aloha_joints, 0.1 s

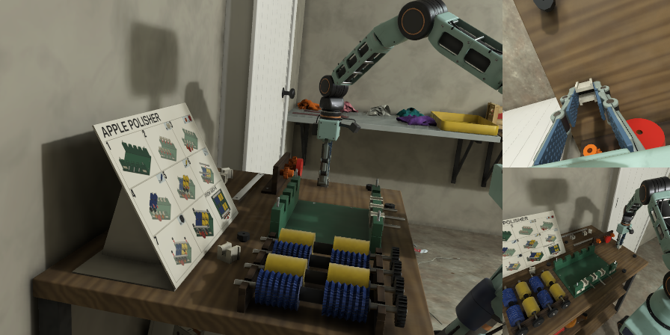R joints 25 55 -17 76 18 52 -46, 516 -352 31, 0 0 -100, 3 100 0, 28. Torso joints 366. Base. Camera 422 1154 400, 21 -95 -23, -97 -23 7
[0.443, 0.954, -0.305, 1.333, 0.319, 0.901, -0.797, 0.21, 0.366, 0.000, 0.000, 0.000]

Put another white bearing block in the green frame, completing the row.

[0.441, 0.943, -0.307, 1.335, 0.316, 0.910, -0.796, 0.14, 0.366, 0.000, 0.000, 0.000]
